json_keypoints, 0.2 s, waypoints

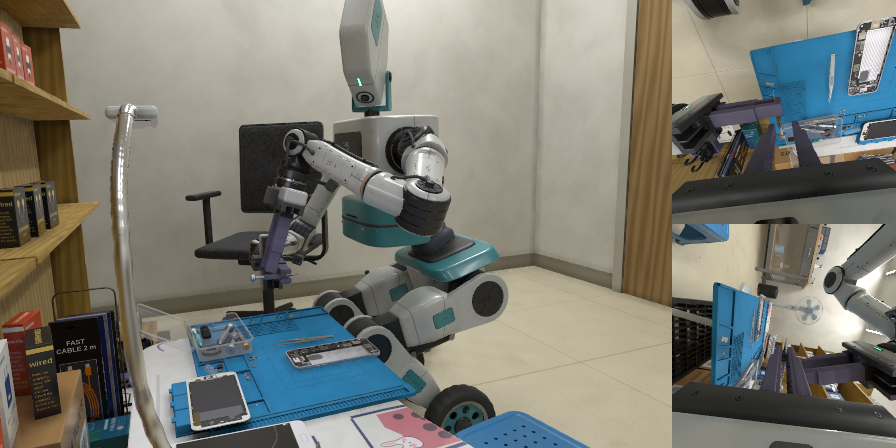R 395 257 100, 0 100 0, -3 0 100, 9. L 428 267 130, 31 0 -95, 1 100 0, 30. Camera 631 1286 373, -32 -93 -16, -94 33 -3
{"right": {"points": [394.7, 137.3, 100.3, 395.2, 257.2, 85.3, 394.2, 257.4, 114.4]}, "left": {"points": [390.5, 267.8, 243.5, 428.2, 292.4, 129.5, 427.9, 242.4, 129.6]}}

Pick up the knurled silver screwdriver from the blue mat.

{"right": {"points": [394.9, 135.8, 98.9, 395.6, 255.8, 88.8, 394.4, 255.8, 108.8]}, "left": {"points": [376.3, 307.9, 239.5, 414.1, 347.6, 125.5, 413.6, 267.5, 125.6]}}
